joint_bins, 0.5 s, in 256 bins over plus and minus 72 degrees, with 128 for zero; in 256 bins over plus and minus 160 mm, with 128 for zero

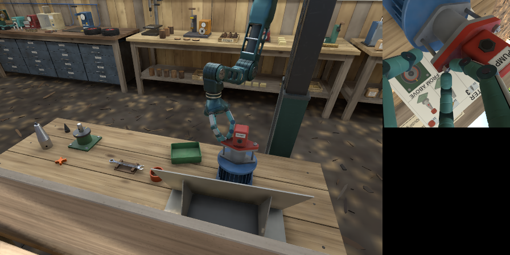R joints -68 11 99 4 -108 -62, 142 416 205, -45 53 -72, -47 54 70, 34, tips 0 -47 153, 12 7 153, -14 8 153. Torso joints 834. Base. Camera 50 1076 692, 27 -78 -56, -95 -32 -1

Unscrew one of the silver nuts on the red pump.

129 153 89 128 137 55 35 128 128 128 125 126 126 130 126 126 128 128 128 128
